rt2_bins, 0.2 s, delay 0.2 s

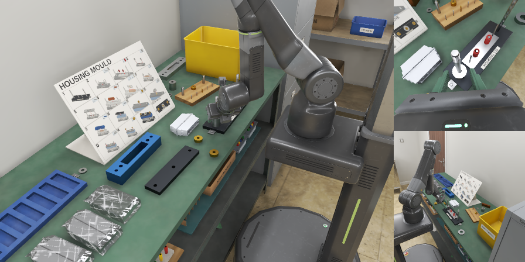R 381 52 53, 45 -46 -77, -71 -70 0, 48. Base. Camera -60 1014 761, 39 -71 -59, -88 -47 -2

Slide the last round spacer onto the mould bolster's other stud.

0 126 134 162 128 128 128 143 128 128 128
